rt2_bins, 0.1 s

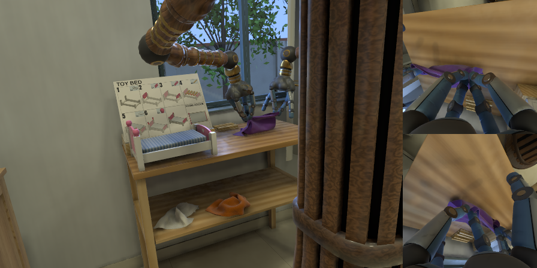R 679 -325 861, 1 26 -96, 3 96 26, 0, tips 0 -13 182, 115 0 177, 1 5 181, -115 0 177. L 684 -152 862, -1 -26 -97, -68 71 -18, 1, tips 0 10 181, 14 -2 181, 5 -11 184, -9 0 184. Base. Camera -446 514 1144, 90 -34 -26, -37 -92 -8

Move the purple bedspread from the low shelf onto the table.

0 120 128 123 128 128 128 255 128 128 128 128 128 128 128 128 128 128 128 128 120 128 123 128 128 128 255 128 128 128 128 128 128 128 128 128 128 128 128 128 128 128
